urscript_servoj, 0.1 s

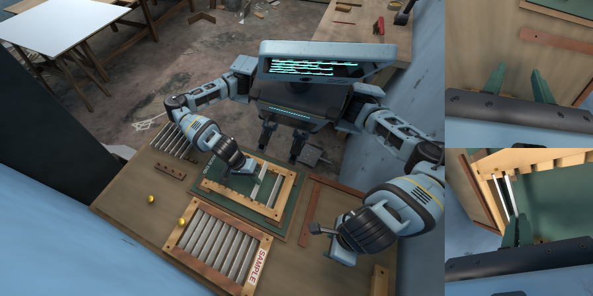R joints 126 38 -86 109 -71 60 69, 481 -27 948, -2 62 -79, -4 -79 -61, 4. L joints 146 31 -106 69 -70 95 -57, 618 243 1006, 1 0 -100, -100 5 -1, 45. Torso joints 331. Base. Camera 811 25 1675, -48 -28 -83, -42 91 -6
servoj([2.1935, 0.6661, -1.4952, 1.8970, -1.2330, 1.0465, 1.2104]) # right
rq_move(246) # right
servoj([2.5555, 0.5465, -1.8432, 1.2119, -1.2249, 1.6527, -0.9948]) # left
rq_move(150) # left
set_torso([0.331])
set_base([0.000, 0.000, 0.0000])

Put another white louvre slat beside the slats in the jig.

servoj([2.1658, 0.6402, -1.4948, 1.8823, -1.2511, 1.0053, 1.2112]) # right
rq_move(255) # right
set_base([0.000, 0.000, -0.0002])
